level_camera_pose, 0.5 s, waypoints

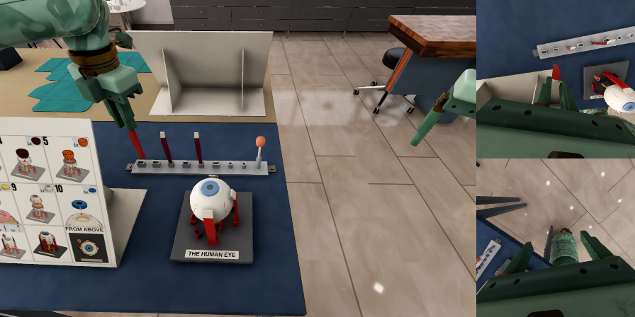R 362 270 264, 1 100 1, 81 0 -59, 93. L -236 294 370, -2 100 0, 91 2 -41, 16. Base. Camera 490, 0 74 67, 100 0 0
R591567316501600501581500441093 L441574343498600500591502459016 B500500500

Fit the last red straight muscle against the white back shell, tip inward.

L456575326499600500542500409010
